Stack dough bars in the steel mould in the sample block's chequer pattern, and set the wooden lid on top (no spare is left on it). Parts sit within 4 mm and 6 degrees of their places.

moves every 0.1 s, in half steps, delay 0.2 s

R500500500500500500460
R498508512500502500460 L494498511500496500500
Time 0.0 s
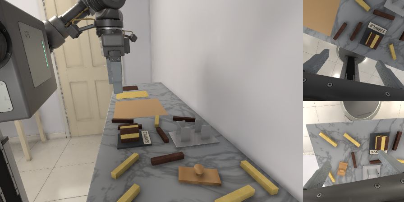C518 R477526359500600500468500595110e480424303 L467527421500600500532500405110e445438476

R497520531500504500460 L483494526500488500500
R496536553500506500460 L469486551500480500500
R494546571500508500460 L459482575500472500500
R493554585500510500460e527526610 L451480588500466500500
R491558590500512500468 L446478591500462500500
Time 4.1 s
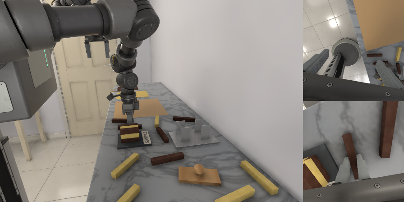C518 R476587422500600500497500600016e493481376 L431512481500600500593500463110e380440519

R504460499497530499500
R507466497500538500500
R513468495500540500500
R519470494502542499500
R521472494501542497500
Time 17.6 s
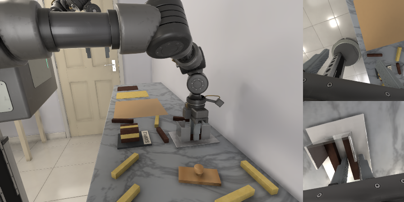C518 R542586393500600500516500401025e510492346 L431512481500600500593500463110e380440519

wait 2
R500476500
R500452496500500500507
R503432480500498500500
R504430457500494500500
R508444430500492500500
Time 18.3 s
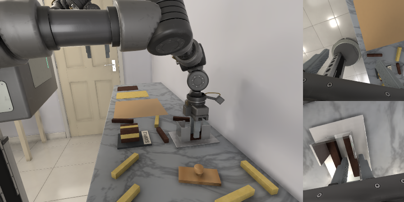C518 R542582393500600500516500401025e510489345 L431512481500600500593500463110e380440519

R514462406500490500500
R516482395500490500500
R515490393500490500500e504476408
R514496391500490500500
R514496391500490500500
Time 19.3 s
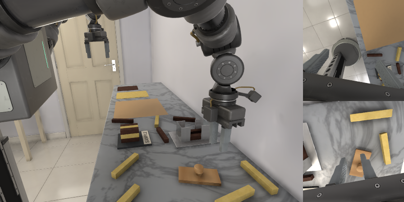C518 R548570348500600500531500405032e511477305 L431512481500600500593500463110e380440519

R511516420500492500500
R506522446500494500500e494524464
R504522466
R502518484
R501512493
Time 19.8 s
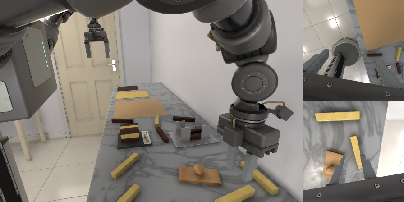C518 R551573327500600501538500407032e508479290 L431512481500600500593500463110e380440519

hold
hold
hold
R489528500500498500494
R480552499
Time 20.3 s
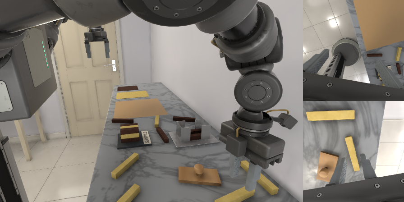C518 R551576325500600500538500407032e508481288 L431512481500600500593500463110e380440519

R482558499498500501496
R494540500
R500522500500500500500
hold
hold
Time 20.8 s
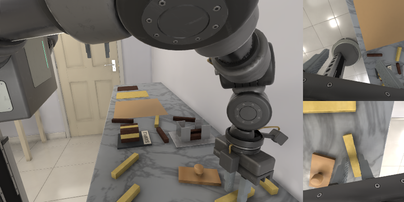C518 R548586325500600500538500408025e509487288 L431512481500600500593500463110e380440519

R500498500500500500494
hold
R500500500500500500494
hold
R498496501
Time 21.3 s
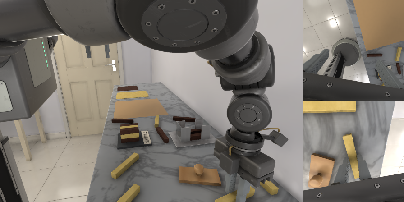C518 R548586325500600500538500408017e509487288 L431512481500600500593500463110e380440519

R500476500
R500450504500502500494
R499426518501504497500
R496416538501506497500
R493424568501508497500
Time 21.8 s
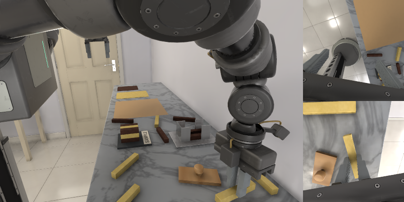C518 R548580325500600500537500407016e508485288 L431512481500600500593500463110e380440519

R490444592499510498500
R488466610499510498500e516478578
R489480617501510497500e515482587
R489490617501510497500e514494589
R489496617501510497500e511502592
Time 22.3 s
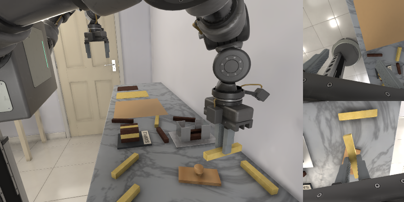C518 R546566345503600500531499405016e510476297 L431512481500600500593500463110e380440519

R489500617500510496500
R488500615500510496500
R487500617503508497500
R487502613503508497500
R488502604503508497500
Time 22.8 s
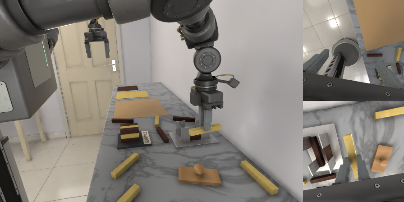C518 R543565374505600500522499403016e512476320 L431512481500600500593500463110e380440519

R490504588501508497500
R494504565501506497500
R494504545
R497506525
R498506512
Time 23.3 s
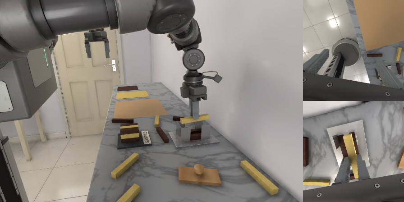C518 R541566396507600501516500401016e509479342 L431512482500600500593500463110e380440519

R501506502500502500500
hold
hold
hold
R499506498
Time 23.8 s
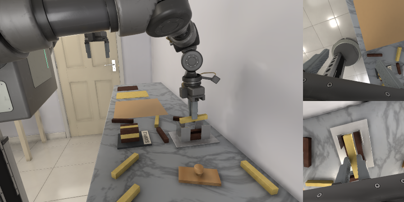C518 R541567398508600501515500401016e509481345 L431512481500600500593500463110e380440519

R499516498499500498500
R497520499
R497520499500500500500
R497530499499500509500
R502542499498500516500
R503544501
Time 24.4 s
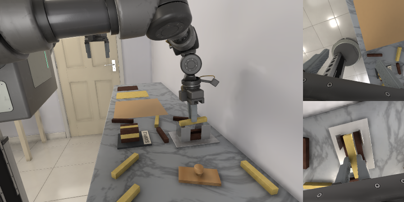C518 R541571398508600501515500401016e509483345 L431512481500600500593500463110e380440519

R501540502
R498536501
R497536499
R499524498
hold
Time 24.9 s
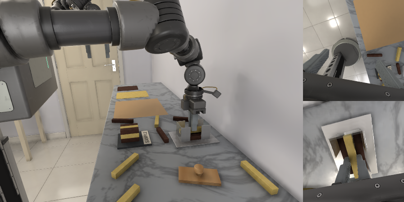C518 R541581398501600500515500401016e508490350 L431512482500600500593500463110e380440519

hold
hold
hold
R500500500501500502510
R500500500501500502507
hold
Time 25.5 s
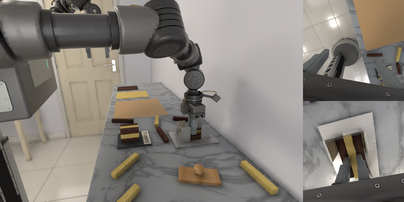C518 R541584398501600500516500401016e508492350 L431512481500600500593500463110e380440519

hold
hold
hold
R500488500499500498509
R500464500
R494434496500496500500
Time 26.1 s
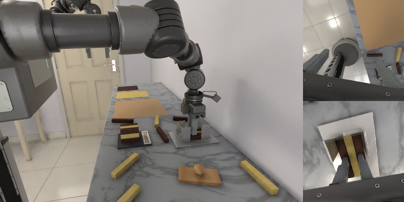C518 R541584398500600500516500401023e508492350 L431512481500600500593500463110e380440519

R483416490501488502500
R459424473500478500500e508432449
R432452454500470500500e510434427
R408480438498464501500e509444415
R399494431499462503500e508464417
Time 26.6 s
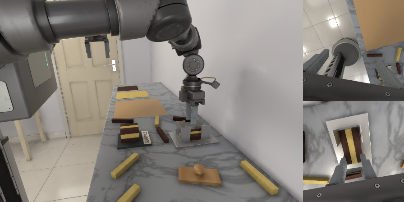C518 R537569396501600500523500403032e509481344 L431512482500600500593500463110e380440519

R398500433499462503500e507478420
R396502434501462502500e504486429
R396502434501464502500
R396502434499464503500
R398506433499462503500
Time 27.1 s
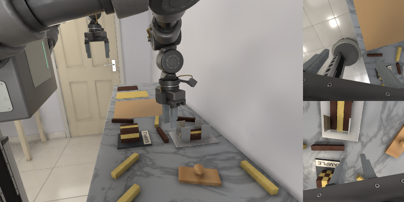C518 R514566380501600500552500414032e511472325 L431512481500600500593500463110e380440519

R399512435499462503500
R406520438499464503500e501506480
R418528447499468503500
R439532462500476500500
R462534476500482500500
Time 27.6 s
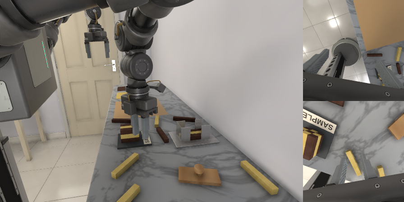C518 R489568365501600500576500435032e511472315 L431512481500600500593500463110e380440519

R482528488
R493520494499494503500
R497510499
R498506501
hold
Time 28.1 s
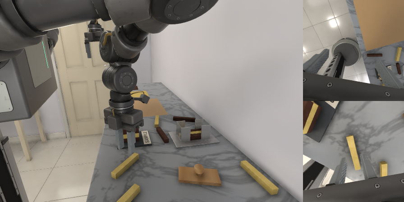C518 R481575359500600500584500446032e512478316 L431512481500600500593500463110e380440519

R500500500
hold
R499504498500500500494
R496532491
R491560484500502500497
R492562486
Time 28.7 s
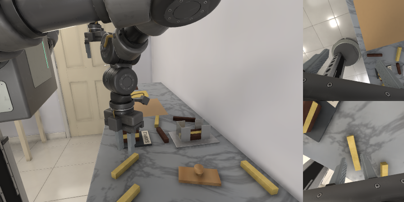C518 R480576359500600500584500446028e512479316 L431512481500600500593500463110e380440519

R497544493
R499522498
hold
hold
R500500500500500500494
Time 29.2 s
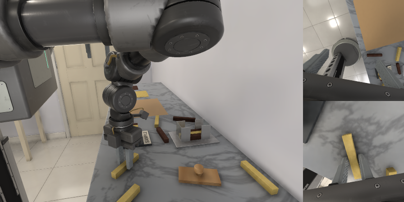C518 R479588357500600500584500446025e514490315 L431512481500600500593500463110e380440519

hold
hold
R500498500500500500494
hold
hold
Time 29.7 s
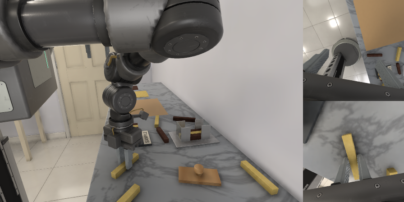C518 R479588357500600500584500446019e514491315 L431512481500600500593500463110e380440519

R500496500
R500476500500500500494
R503450501499504498500e496448501
R515426511501514497500e489422500
R532416526501524497500
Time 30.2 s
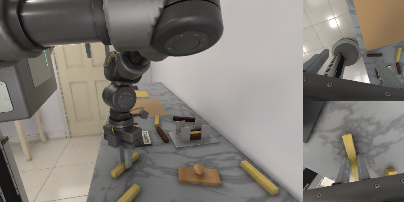C518 R479586357500600500584500446016e514489315 L431512481500600500593500463110e380440519

R556426542501532497500
R577444557501534497500
R591466567501534497500
R596482572501534497500
R596492572501536497500e499496546
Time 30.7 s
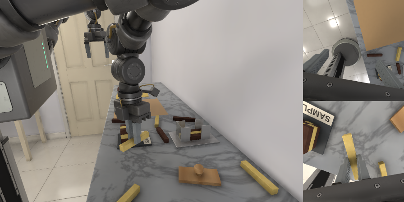C518 R489569364502600501571499430016e511472315 L430512481500600500593500463110e380440519

R596498573502536495500
R596500573502534495500
R597502571502534495500
R598502573502534495500
R596502572502534495500
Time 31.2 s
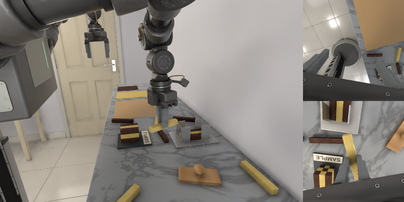C518 R513566382504600500548498412016e511472326 L431512481500600500593500463110e380440519

R584504565503530497500
R571504553503526497500
R554506539502520495500
R539508527500514496500
R523510514501508497500
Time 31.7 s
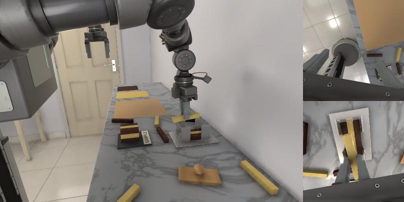C518 R535567398506600501522500402016e509477344 L431512482500600500593500463110e380440519

R511508506
hold
hold
hold
hold
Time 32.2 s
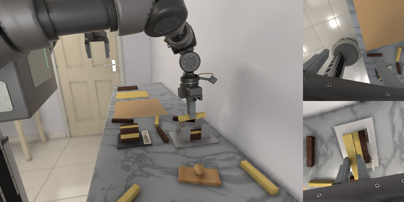C518 R540568402508600501515500401016e507480350 L431512481500600500593500463110e380440519

R498508501
R498518501499500498500
R497522499
R497524499500500500500
R498540501499500509500
R499558503498500516500
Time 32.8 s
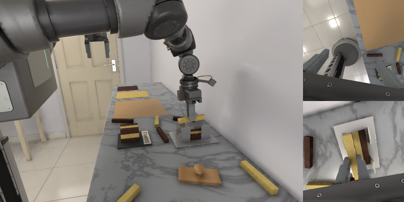C518 R540571402509600501515499401016e507482350 L431512481500600500593500463110e380440519

R500552504
R500532506500500504510
R500510504500500500509
R498502501
hold
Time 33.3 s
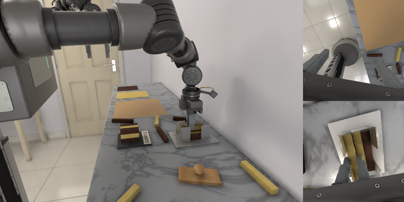C518 R540582403501600500515500401016e506490355 L431512482500600500593500463110e380440519

hold
hold
hold
hold
R500482500
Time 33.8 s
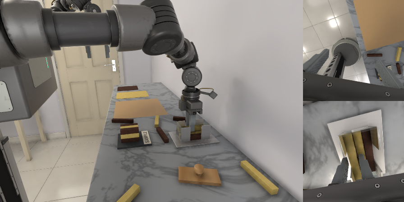C518 R540582403501600500515500401025e506490355 L431512481500600500593500463110e380440519

R500462500
R500444500
R499438498
R500446500
R500462500e496468500
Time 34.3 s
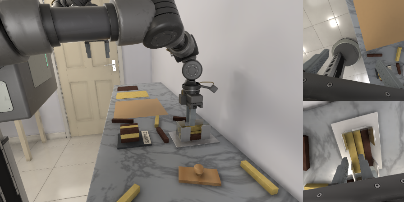C518 R540574403501600500515500401025e506486354 L431512481500600500593500463110e380440519

R500482500
R500492500
hold
hold
hold
R499500496 B500500501
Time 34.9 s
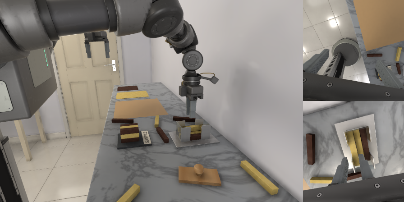C518 R540568403501600500515500401025e506480354 L431512481500600500593500463110e380440519

R497500493 L498500501 B501500503
R495500487500502500500 L494500502500498500500 B503500507
R494500485 L489500504500496500500 B505500512
R491500482500502500500 L488500507500496500500 B506500515
R490500476500504500500 L486500508500496500500 B507500518
R488500466500506500500 L487500505 B508500519
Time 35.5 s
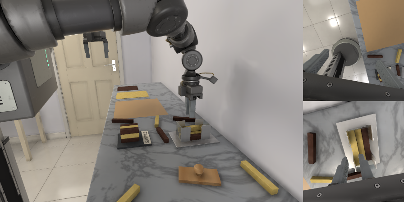C518 R539568405501600500517500401025e508479354 L428512483500600500594500467110e378440520

R489500457500506500500 L490500502500498500500 B509500521
R489500451501508502500 L494500500500498500500 B509500521
R490500448501508502500 B509500522
R492500447500508500500 L498498501 B509500521
R492498447500508500500 B508500520
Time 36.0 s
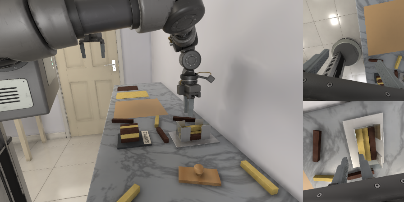C518 R538568408501600500519500402025e518478354 L421512489500600500597500476110e368442521

R495498450500508500500 L502500499 B507500517
R495500450498508501500 L506500498 B506500515
R497500456498508501500 L509500496500502500500 B505500511
R498500464 L511500496500504500500 B504500508
R501500471500504500500 L514500497
